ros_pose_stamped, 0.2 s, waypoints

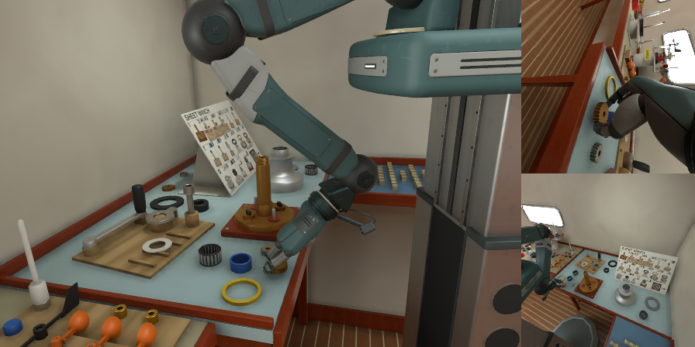R 298 23 24, 43 -40 -81, 68 74 0, 24, tips 15 20 124, 15 73 125, 7 44 65. Base. Camera 323 646 408, 0 -95 -30, -100 1 -4
pose: {position: {x: 0.2983, y: 0.0231, z: 0.0237}, orientation: {x: 0.344, y: 0.886, z: -0.114, w: 0.288}}
gripper: {position: 0.0237}
thumb: {thumb_x: 0.0149, thumb_y: 0.0200, thumb_z: 0.1241}
index: {index_x: 0.0155, index_y: 0.0733, index_z: 0.1254}
middle: {middle_x: 0.0066, middle_y: 0.0440, middle_z: 0.0652}
base: {forward: 0.0000, left: 0.0000, turn_left: 0.000}

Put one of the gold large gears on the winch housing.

pose: {position: {x: 0.3011, y: 0.0109, z: 0.0463}, orientation: {x: 0.339, y: 0.889, z: -0.111, w: 0.288}}
gripper: {position: 0.0094}
thumb: {thumb_x: 0.0149, thumb_y: 0.0255, thumb_z: 0.1231}
index: {index_x: 0.0155, index_y: 0.0672, index_z: 0.1244}
middle: {middle_x: 0.0066, middle_y: 0.0450, middle_z: 0.0641}
base: {forward: 0.0002, left: 0.0000, turn_left: 0.000}
